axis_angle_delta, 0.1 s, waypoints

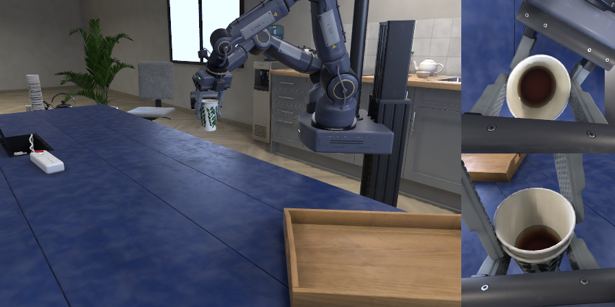R 498 283 939, -26 87 -42, 96 29 0, 58. L 501 278 975, 28 -33 -90, -76 -65 1, 69. Camera 261 1496 1172, 13 -95 -29, -99 -13 -1

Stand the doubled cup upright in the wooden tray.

right position: -0.1 0.0 0.0; rotation: -0.56 -0.25 -0.79 0.3; gripper: 5.6
left position: 0.0 0.0 0.0; rotation: 0.59 -0.44 0.67 0.5; gripper: 6.8
